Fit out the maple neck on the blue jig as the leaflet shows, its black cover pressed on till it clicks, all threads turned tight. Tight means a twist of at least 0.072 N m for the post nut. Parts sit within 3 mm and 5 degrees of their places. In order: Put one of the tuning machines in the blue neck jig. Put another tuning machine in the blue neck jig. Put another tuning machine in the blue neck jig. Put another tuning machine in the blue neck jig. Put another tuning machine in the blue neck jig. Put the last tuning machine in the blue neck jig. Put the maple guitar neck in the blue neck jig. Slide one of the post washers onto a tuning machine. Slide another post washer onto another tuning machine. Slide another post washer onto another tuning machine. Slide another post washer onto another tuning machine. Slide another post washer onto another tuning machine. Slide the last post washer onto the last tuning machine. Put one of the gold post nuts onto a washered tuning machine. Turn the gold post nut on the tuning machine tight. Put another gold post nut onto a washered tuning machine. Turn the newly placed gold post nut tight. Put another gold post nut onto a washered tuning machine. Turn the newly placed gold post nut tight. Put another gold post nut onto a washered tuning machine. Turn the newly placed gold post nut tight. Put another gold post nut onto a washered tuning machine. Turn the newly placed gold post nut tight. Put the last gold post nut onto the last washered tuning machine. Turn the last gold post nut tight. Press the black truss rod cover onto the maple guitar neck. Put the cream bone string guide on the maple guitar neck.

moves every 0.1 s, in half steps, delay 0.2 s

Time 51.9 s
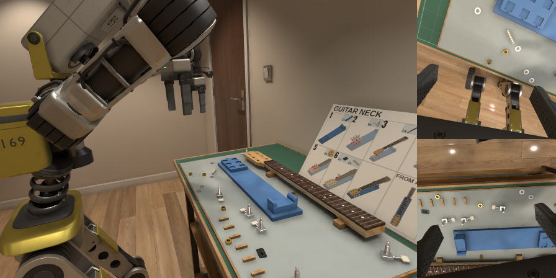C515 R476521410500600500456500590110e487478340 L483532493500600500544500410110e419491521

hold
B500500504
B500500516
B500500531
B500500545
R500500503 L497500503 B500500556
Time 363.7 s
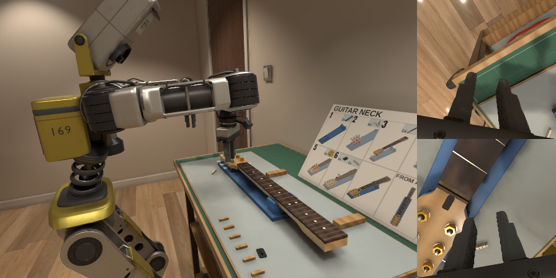C515 R512576459500600501459500409025e514509387 L472561552500600500587500451025e400508559

R508500391499420501500
R508500391500420500500e472494394
R509500393500420500500
R508500394499420501500
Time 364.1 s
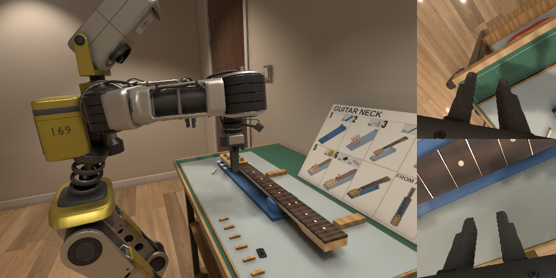C515 R514576434499600500516500401025e512509363 L472561552500600500587500451025e400508559

R508500391497420500500
R508498391499422501500
R508498391499426501500
R509500393499430501500
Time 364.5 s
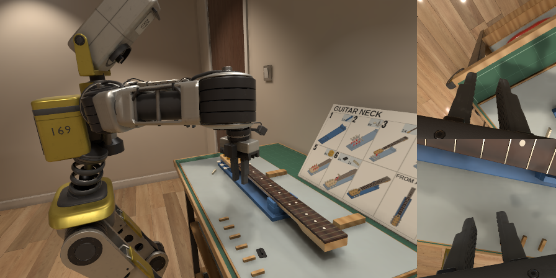C515 R515576410500600500570500429025e501509341 L472561552500600500587500451025e400508559

R509502393499434501500
R508502394500440500500
R506512404500450500500
R507524420499460501500
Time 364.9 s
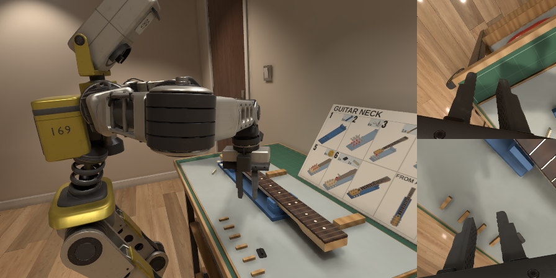C515 R517576386500600499597500475025e484512323 L472561552500600500587500451025e400508559

R505530444499472501500
R501530466500482500500
R502520484499490499500
R502508496
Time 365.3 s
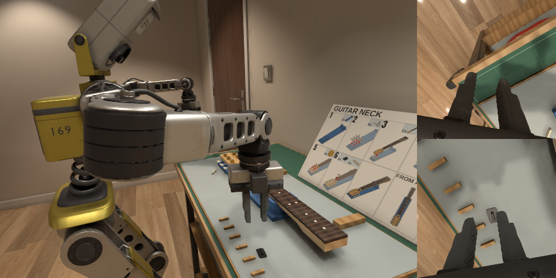C515 R517581368499600500600501506025e471514315 L472561552500600500587500451025e400508559

hold
hold
R502516496501500501491
R506532492
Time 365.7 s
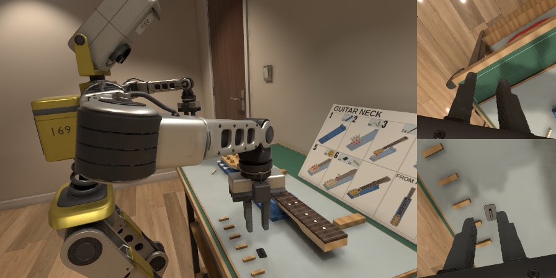C515 R518583366500600499599500510025e470514315 L472561552500600500587500451025e400508559

R506542489
R505546490501500499500
R503540494
R501526499
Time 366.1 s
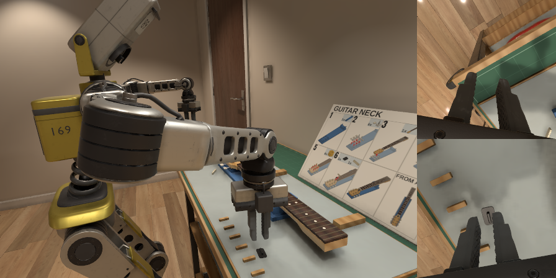C515 R519589365499600500599501510016e471514315 L472561552500600501587500451025e400508559

R500512500
hold
hold
R500500500500500500484
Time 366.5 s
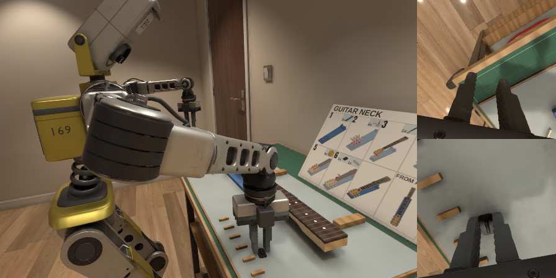C515 R519596364500600500599500510016e472514316 L472561552500600501587500451025e400508559

hold
hold
hold
R500496500
